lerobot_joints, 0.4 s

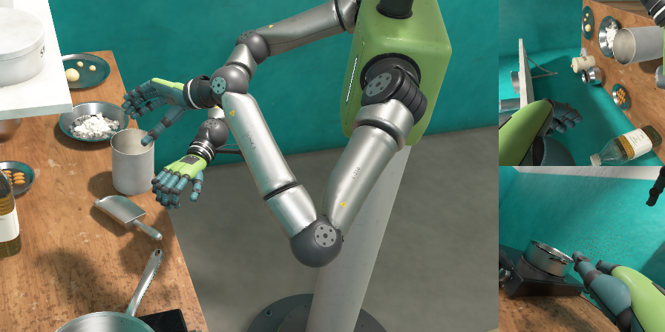R joints 61 3 -95 81 -17 -11 90, 468 296 127, 12 66 -74, 37 67 65, 0, tips 64 95 80, 23 80 105, 5 84 112, -13 79 106, -32 69 91. L joints 42 59 -22 126 53 -72 -38, 554 294 352, 70 38 -60, -43 90 7, 91, tips 15 6 124, 21 -100 125, 4 -99 125, -12 -99 122, -27 -97 106. Camera 323 1380 1179, 0 -77 -64, -99 -8 9
{"right_j1.pos": 60.8, "right_j2.pos": 3.2, "right_j3.pos": -94.6, "right_j4.pos": 81.2, "right_j5.pos": -16.5, "right_j6.pos": -10.6, "right_j7.pos": 89.7, "right_grip.pos": 0, "right_thumb_x.pos": 64.4, "right_thumb_y.pos": 95.5, "right_thumb_z.pos": 79.6, "right_index_x.pos": 22.8, "right_index_y.pos": 80.3, "right_index_z.pos": 104.7, "right_middle_x.pos": 5.0, "right_middle_y.pos": 84.3, "right_middle_z.pos": 111.5, "right_ring_x.pos": -13.1, "right_ring_y.pos": 78.8, "right_ring_z.pos": 106.1, "right_little_x.pos": -32.2, "right_little_y.pos": 68.9, "right_little_z.pos": 91.4, "left_j1.pos": 42.1, "left_j2.pos": 59.1, "left_j3.pos": -22.1, "left_j4.pos": 125.7, "left_j5.pos": 53.2, "left_j6.pos": -71.9, "left_j7.pos": -38.4, "left_grip.pos": 94, "left_thumb_x.pos": 15.1, "left_thumb_y.pos": 6.0, "left_thumb_z.pos": 124.5, "left_index_x.pos": 20.6, "left_index_y.pos": -99.6, "left_index_z.pos": 124.9, "left_middle_x.pos": 4.0, "left_middle_y.pos": -99.5, "left_middle_z.pos": 125.1, "left_ring_x.pos": -12.1, "left_ring_y.pos": -99.5, "left_ring_z.pos": 121.8, "left_little_x.pos": -27.4, "left_little_y.pos": -97.4, "left_little_z.pos": 105.9}

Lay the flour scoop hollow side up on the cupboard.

{"done": true}
